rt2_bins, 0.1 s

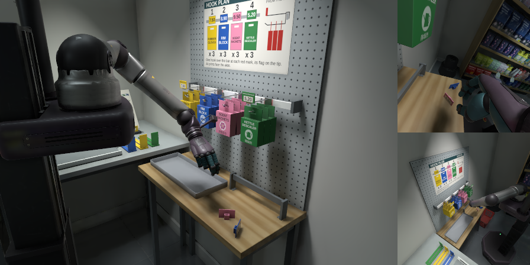R 447 140 166, 23 -18 -96, -6 -98 17, 16, tips 15 31 124, 23 62 125, 6 62 125, -10 40 66, -21 39 59. Base. Camera 84 -668 606, 34 89 -31, 93 -35 0

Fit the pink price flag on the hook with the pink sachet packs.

0 129 119 115 129 128 113 212 128 128 128 128 128 128 128 128 128 128 128 128 128 128 128 128 128 128
